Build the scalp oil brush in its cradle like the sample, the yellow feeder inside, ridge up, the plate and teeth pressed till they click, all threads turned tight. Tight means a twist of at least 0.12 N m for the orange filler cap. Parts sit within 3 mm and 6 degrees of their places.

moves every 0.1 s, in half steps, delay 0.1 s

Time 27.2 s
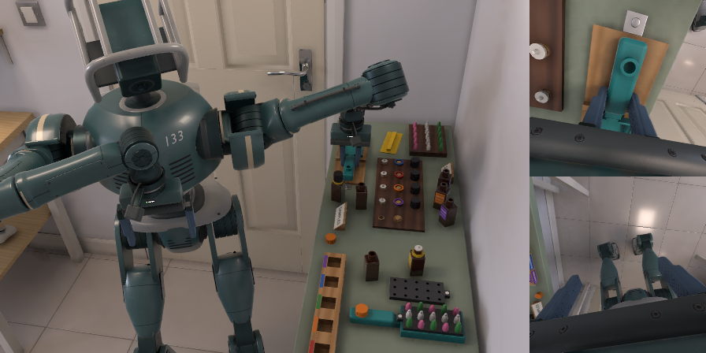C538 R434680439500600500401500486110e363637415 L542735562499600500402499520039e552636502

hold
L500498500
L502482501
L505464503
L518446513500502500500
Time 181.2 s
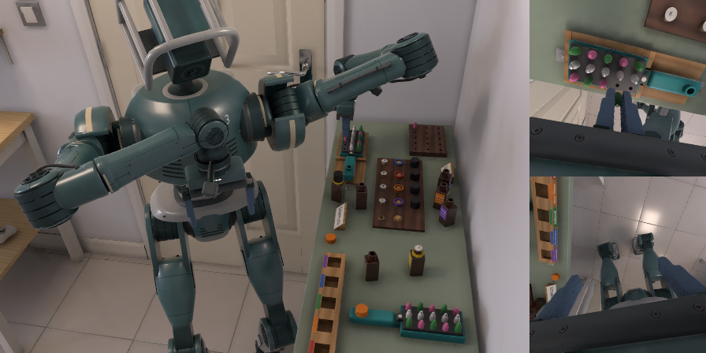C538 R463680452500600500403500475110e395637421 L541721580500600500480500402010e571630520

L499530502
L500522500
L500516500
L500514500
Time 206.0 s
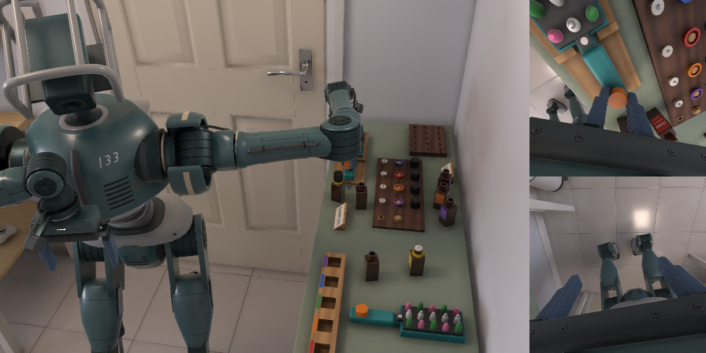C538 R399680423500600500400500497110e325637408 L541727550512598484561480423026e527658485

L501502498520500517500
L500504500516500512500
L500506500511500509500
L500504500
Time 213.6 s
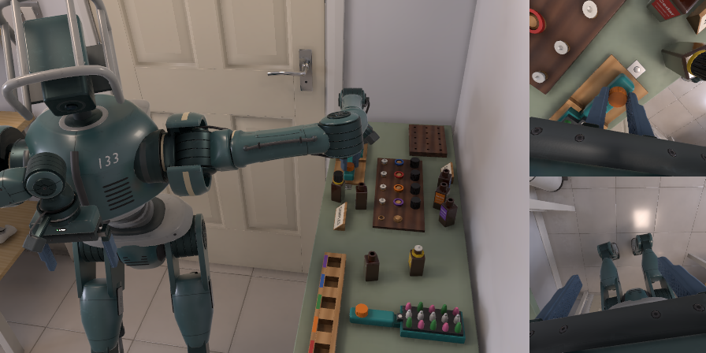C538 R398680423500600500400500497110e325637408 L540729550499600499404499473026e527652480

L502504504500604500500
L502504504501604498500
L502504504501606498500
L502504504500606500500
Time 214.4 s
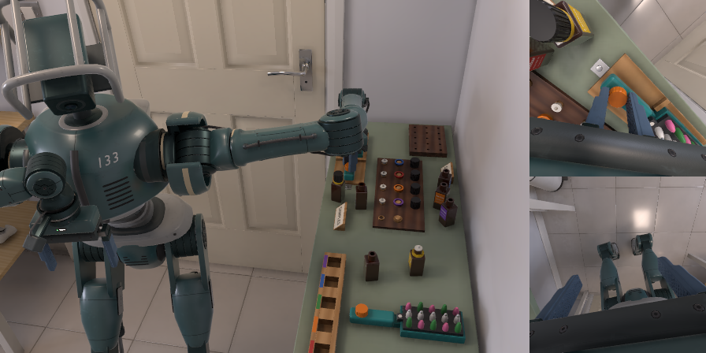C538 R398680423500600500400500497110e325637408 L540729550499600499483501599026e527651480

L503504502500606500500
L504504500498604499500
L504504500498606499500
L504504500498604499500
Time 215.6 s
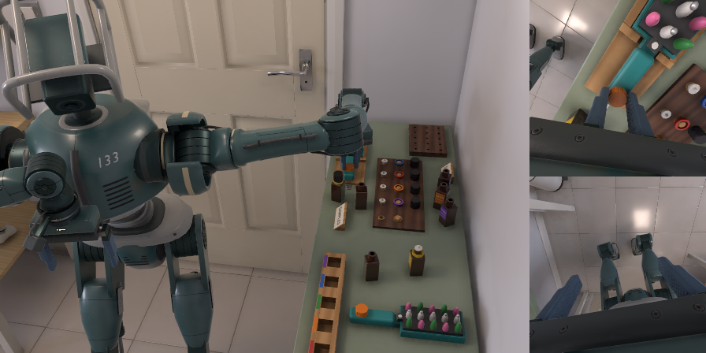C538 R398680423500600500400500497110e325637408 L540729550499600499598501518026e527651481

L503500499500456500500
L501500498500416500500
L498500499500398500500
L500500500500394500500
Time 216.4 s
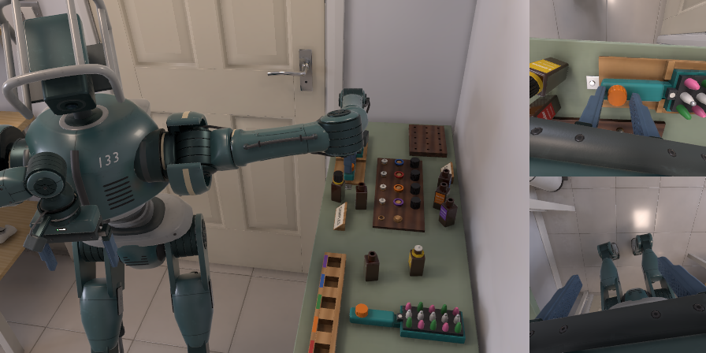C538 R398680423500600500400500497110e325637408 L541729550499600499518501598036e527652480

L500500500500396500500
L500500500500394500500
L500500500500396500500
L500500500502394501500
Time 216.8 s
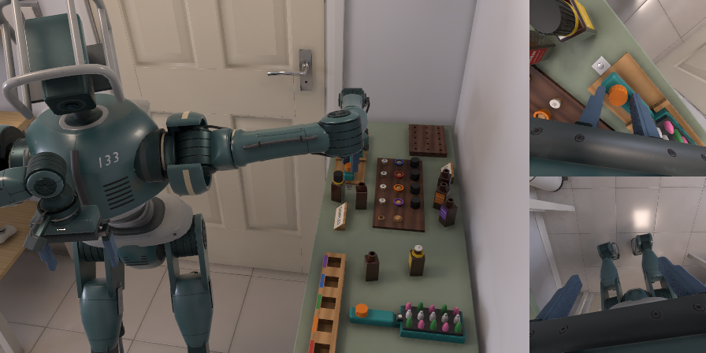C538 R398680423500600500400500497110e325637408 L541729550499600499451501587036e527652480

L500500500502396501500
L500500500500398500500
L500500500500396500500
L500500500500394500500
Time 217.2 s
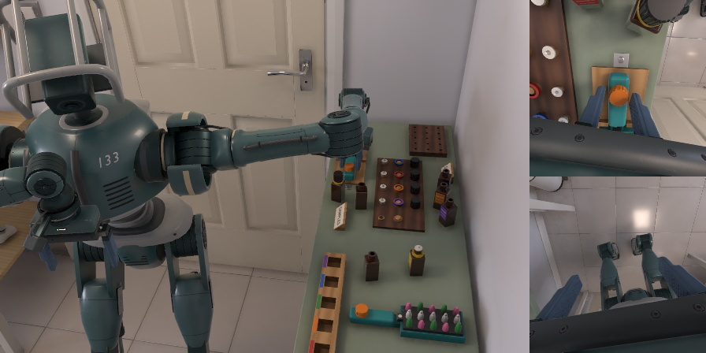C538 R398680423500600500400500497110e325637408 L541729550499600499402499518036e527653480

L500500500500394500500
L500500500500394500500
L500500500500396500500
L500500500500396500500
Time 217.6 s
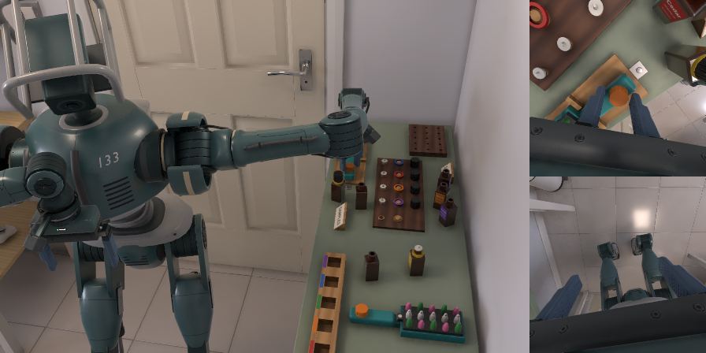C538 R398680423500600500400500497110e325637408 L541729550499600499413499450036e527653480

L500500500500394500500
L500500500500402500500
L500500500500440500500
hold
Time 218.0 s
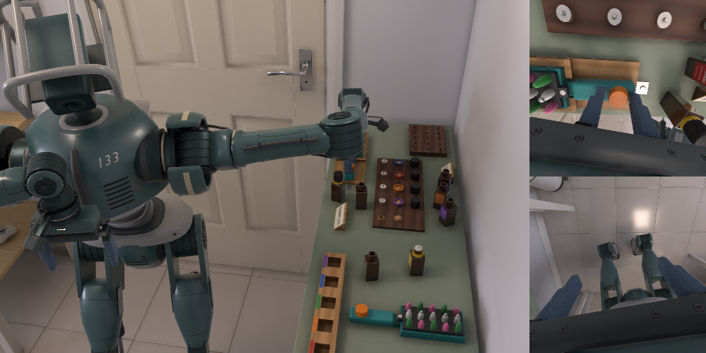C538 R398680423500600500400500497110e325637408 L541729550500600499472499404036e527653480

hold
L500500500500500500484
hold
hold
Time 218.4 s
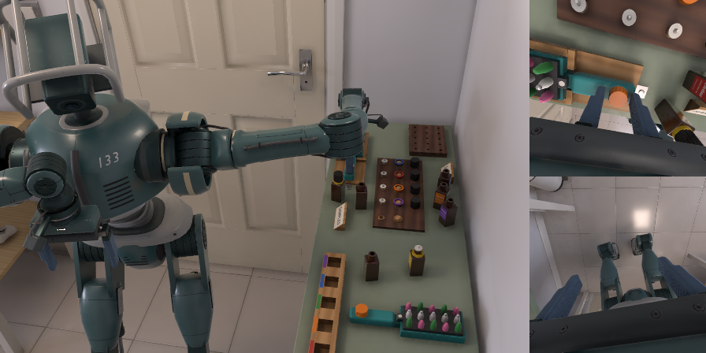C538 R398680423500600500400500497110e325637408 L541729550500600499481499402031e527653480

hold
L502500501500508500500
L502502501500544500493
L501504503500584500504
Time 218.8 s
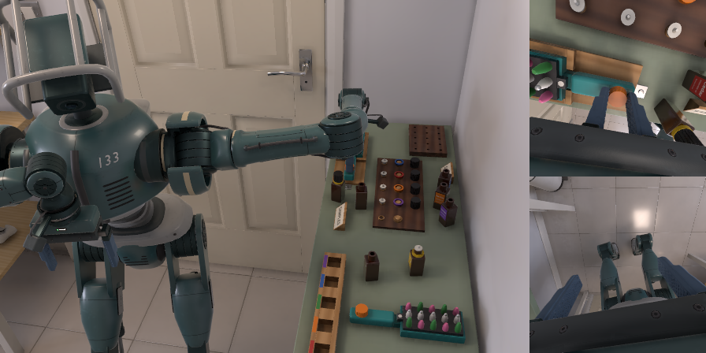C538 R398680423500600500400500497110e325637408 L541729550499600499479499402026e527653480

L501504503500602500500e499492506
L501506503500604500500
L501506503500606500500
L501506503500608500500
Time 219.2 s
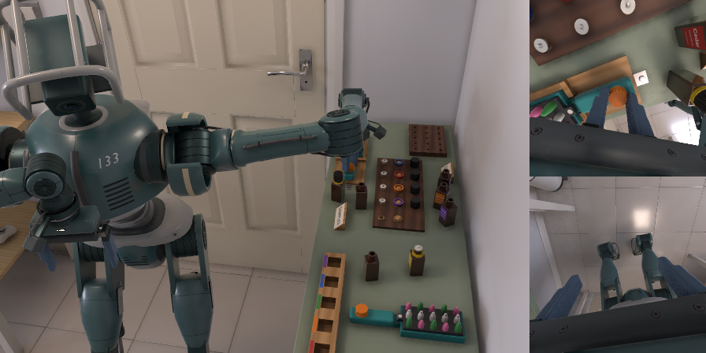C538 R398681423500600500400500497110e325637408 L540729550499600498422498437026e527652481

L501506503500606500500
L501506503501606498500
L502506504501606498500
L502506504500606500500
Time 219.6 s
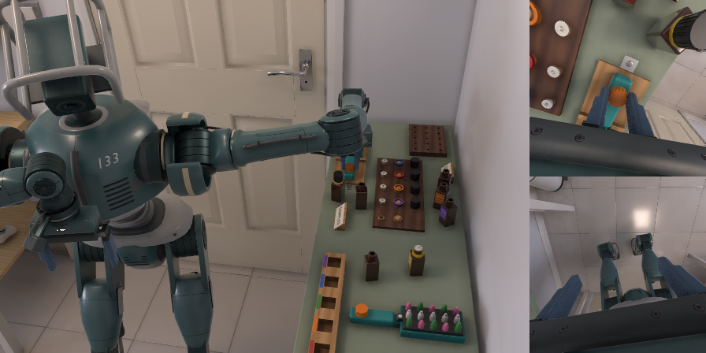C538 R398680423500600500400500497110e325637408 L540729550499600499401499511026e527651481

L502506504500606500500
L503506502501606498500
L503506502501606498500
L503506502500608500500
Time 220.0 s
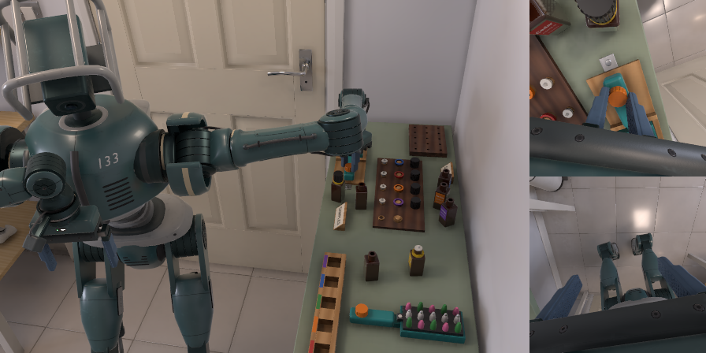C538 R398680423500600500400500497110e325637408 L540729550499600499438500578026e527651481

L503506502498608499500
L503506502498608499500
L503506502501608498500
L503506502501608498500
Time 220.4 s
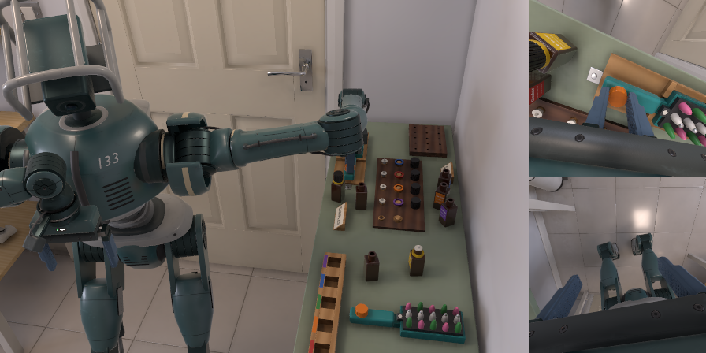C538 R398680423500600500400500497110e325637408 L540729550499600499521501598026e527651481

L502506501500606500500
L502506501500610500500
L501504503500610500500
L501504503500602500500
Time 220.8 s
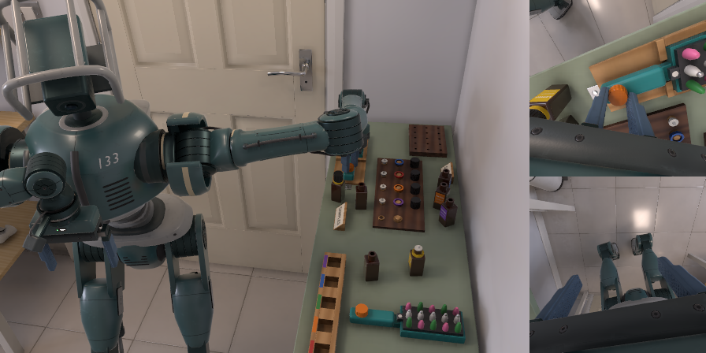C538 R398680423500600500400500497110e325637408 L540730550499600499578501562027e527651481

L503504502500566500500
L503504502500528500500
hold
hold
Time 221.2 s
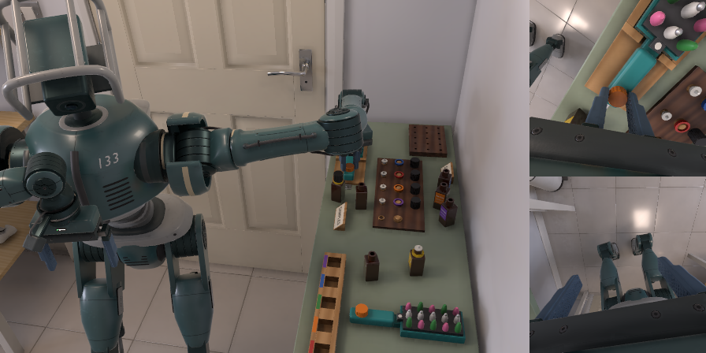C538 R398680423500600500400500497110e325637408 L540730550499600499598501519026e527651481

L504502500500502500516
L504500500
hold
L500498500
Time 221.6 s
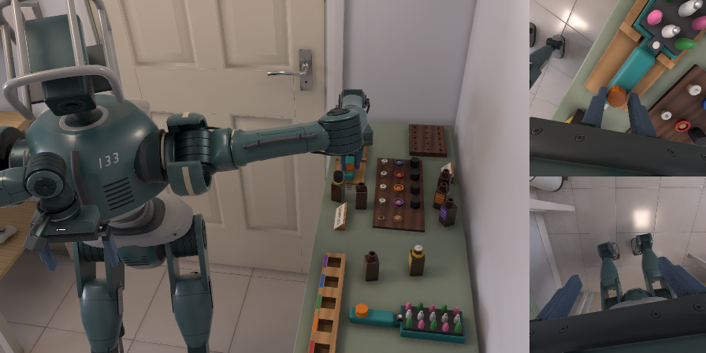C538 R399680423500600500400500497110e325637408 L541730550499600499598501519035e527651481

L498492499
L498482499
L500474500
L500466500
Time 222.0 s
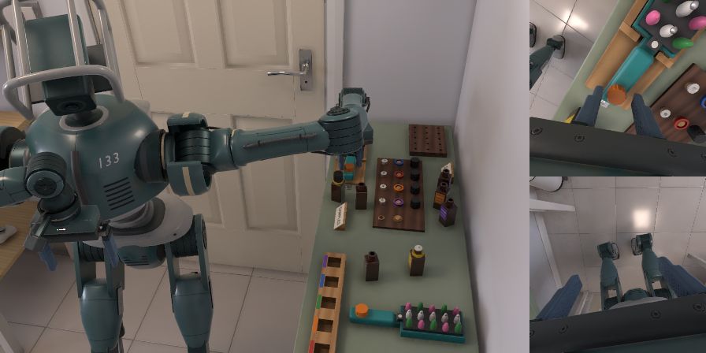C538 R399680423500600500400500497110e325637408 L541728550499600499598501518042e527651480

L499452502
L501440503
L501436505
L502438508
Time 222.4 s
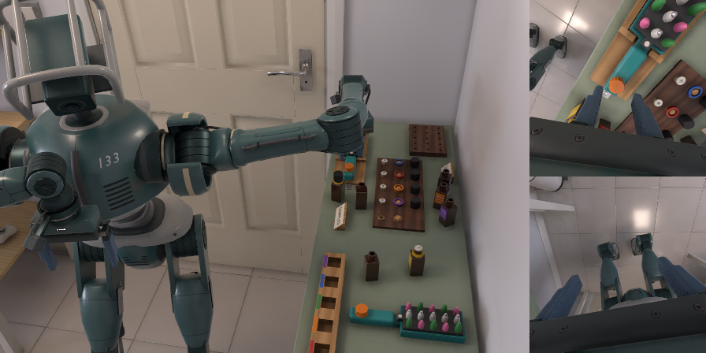C538 R398680423500600500400500497110e325637408 L541718550499600499598501518042e526649479

L501452510
L502468508
L500486504
L499496502
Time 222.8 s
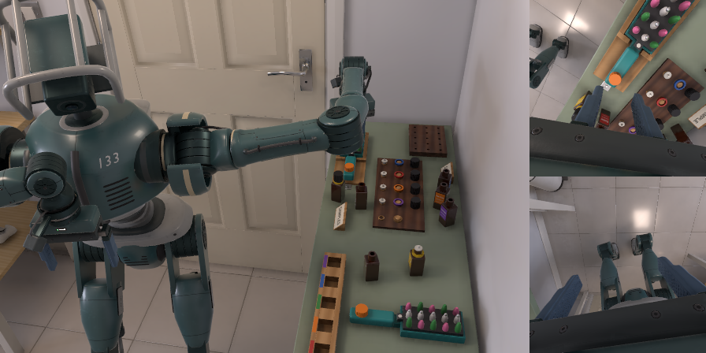C538 R398680423500600500400500497110e325637408 L541707552499600499598501518042e526650480

hold
hold
hold
hold
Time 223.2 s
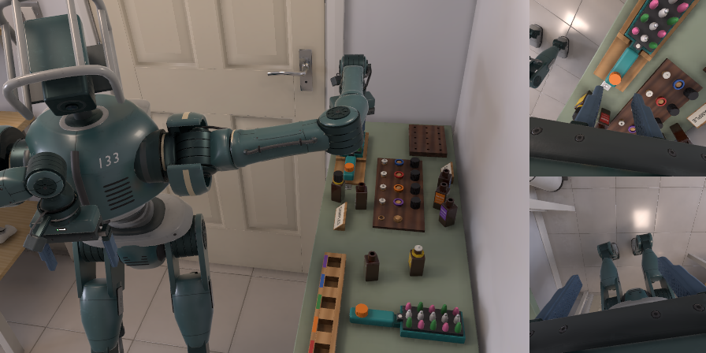C538 R398680423500600500400500497110e325637408 L541706553499600499598501518042e526650480

hold
hold
hold
hold
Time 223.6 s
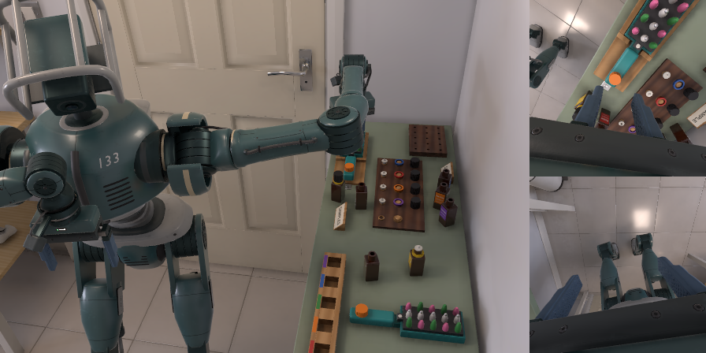C538 R398680423500600500400500497110e325637408 L541706553499600499598501518042e526650480

done
